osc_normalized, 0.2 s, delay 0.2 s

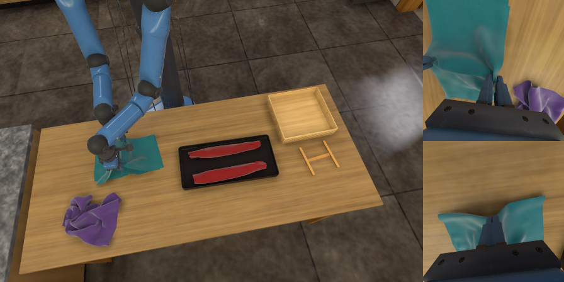R 444 91 80, 0 0 -100, -58 81 0, 2. L 579 165 100, 0 -1 -100, 85 53 0, 11. Base. Camera 769 710 1121, -40 -18 -90, -37 93 -2

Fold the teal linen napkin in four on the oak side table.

[0.030, -0.066, 0.132, -0.077, -0.060, 0.165, 0.94, -0.033, 0.016, 0.136, -0.056, -0.048, 0.169, 0.83, 0.000, 0.000, 0.000]
